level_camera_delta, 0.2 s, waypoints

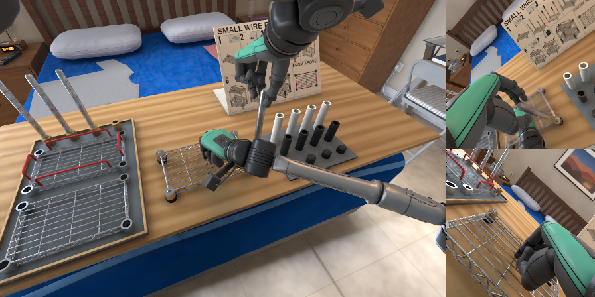R -53 451 389, -25 92 31, -59 -40 70, 0, tips 21 44 80, 17 51 125, 6 44 74, -10 40 66, -22 38 60. L 77 237 368, 0 100 0, 36 0 -93, 23, tips 15 -28 125, 24 -65 125, 7 -66 126, -10 -40 66, -21 -40 59. Base. Head 6 39. Camera 684, -1 73 68, 100 1 0

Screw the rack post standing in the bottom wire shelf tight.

R502516500498501498500t500500500i500499499m500500500r500500500l500500500 L502500501499443501499t500500500i500500501m500500500r500500500l500501501 B500500500
